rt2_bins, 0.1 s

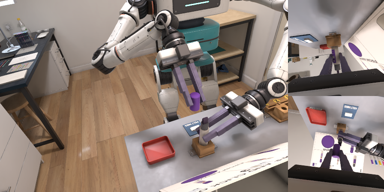R 550 -146 203, 70 12 -70, -17 99 0, 29. L 577 -126 81, 21 -92 -33, 97 22 0, 27. Base. Camera 947 -297 540, -81 1 -59, 12 98 -14

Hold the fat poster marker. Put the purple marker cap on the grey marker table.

0 118 120 117 128 128 128 255 128 128 128 128 128 128 255 128 128 128
